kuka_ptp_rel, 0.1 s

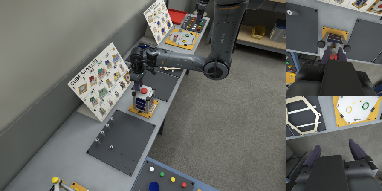R joints -18 102 -44 129 -29 -22 112, 170 -440 278, 0 0 -100, 0 -100 0, 94. L joints -16 0 0 103 20 -88 -19, 326 270 162, -2 1 -100, 0 -100 -1, 25. Torso joints 770. Base. Camera 21 858 862, 27 -59 -76, -90 -43 0

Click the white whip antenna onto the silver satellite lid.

L: GRIP(25.6)
